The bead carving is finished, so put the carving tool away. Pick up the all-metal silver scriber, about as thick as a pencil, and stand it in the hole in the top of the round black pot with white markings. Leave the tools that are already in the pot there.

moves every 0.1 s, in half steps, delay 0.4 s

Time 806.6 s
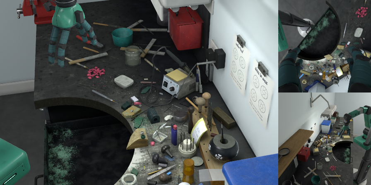C536 R443655525500600500557500582126t518426647i518574647m482574647r482426647e396579468

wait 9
Rt500501500i500499500m500499500r500501500
R501504510t500512500i500488500m500488500r500512500
R503512520
R504524534500502500500t500510499i500489499m500489499r500511499
R507532545t500507499i500490499m500490499r500510499
R506542554500504500500t500506500i500489500m500489500r500511500
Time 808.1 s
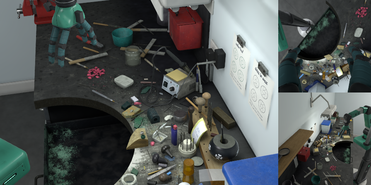C536 R444656526500600500557500582117t518433647i518566647m482566647r482434647e396579468

R508550559t500506500i500488500m500488500r500512500
R508558559500504500500t500506500i500488498m500488498r500512498
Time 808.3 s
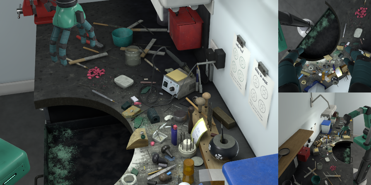C536 R444658529500600500558500581105t518439646i518560647m482560647r482440647e397580471

R507558557t500507500i500488494m500488494r500512494
R506560554500504500500t500508500i500487488m500487488r500513488
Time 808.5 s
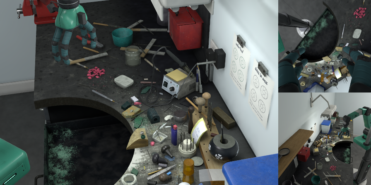C536 R445663535500600500559501581094t518443647i518553647m482553647r482447647e399583475

R507562552t500509499i500487486m500487486r500513486
R507564552503504499500t500509495i500489490m500489490r500511490
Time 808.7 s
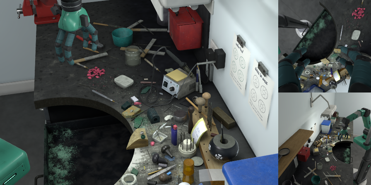C536 R446668541500600499560501580082t518447646i518545645m482545645r482455645e402587481

R507564550503504499500t500509491i500495495m500495495r500505495
R506564547t500510488i500498499m500498499r500502499
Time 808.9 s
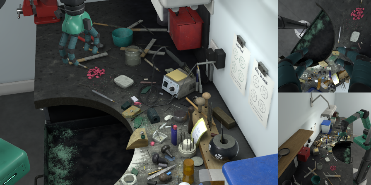C536 R446674546500600499561501579068t518452646i518536638m482536638r482464638e404590486

R506566547500504500500t500511489i500497500m500497500r500503500
R507568550500504500500t500510493
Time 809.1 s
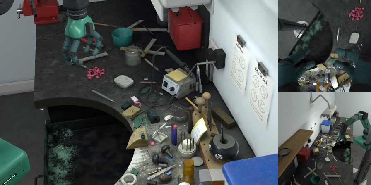C536 R447679550500600499561501579057t518457645i518530632m482530632r482470632e406595490

R506568547500504500500t500505500i500497499m500497499r500503499
R505566544501504498500i500489496m500489496r500511496
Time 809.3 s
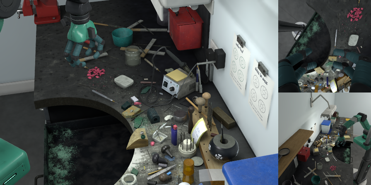C536 R448687555500600500562500578047t518465636i518529631m482529631r482471631e408599495

R506568542503504499500t500498499i500499500m500499500r500501500
R506568542503504499500t500503498
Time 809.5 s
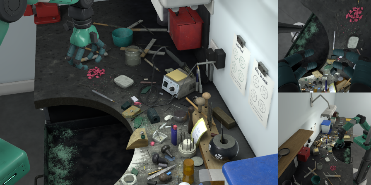C536 R448694560500600499564501577039t518472631i518527631m482527631r482473631e410604499

R505566540500504500500t500502498i500505502m500505502r500495502
R505558535500504500500t500502499
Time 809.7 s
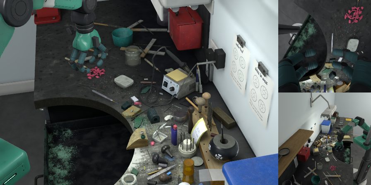C536 R449698563500600499564501576036t518472633i518524630m482524630r482476630e411610504

R504548530
R503536520
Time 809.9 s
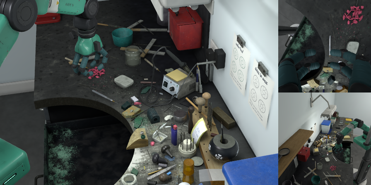C536 R449705568500600500566500575035t518472632i518523630m482523630r482477630e412616507

R502524513
R501512507
